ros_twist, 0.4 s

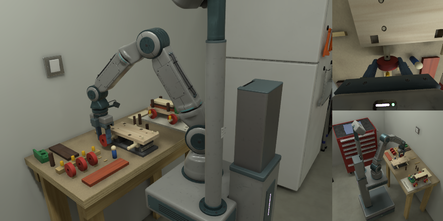R 500 136 58, 0 0 -100, -100 0 0, 56. Base. Camera -415 744 575, 62 -71 -35, -76 -64 -5

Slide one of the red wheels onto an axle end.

twist: {linear: {x: -0.001, y: -0.024, z: 0.001}, angular: {x: 0.00, y: 0.00, z: 0.00}}
gripper: {position: 0.046}
cmd_vel: {linear: {x: 0.000, y: 0.000}, angular: {z: 0.000}}
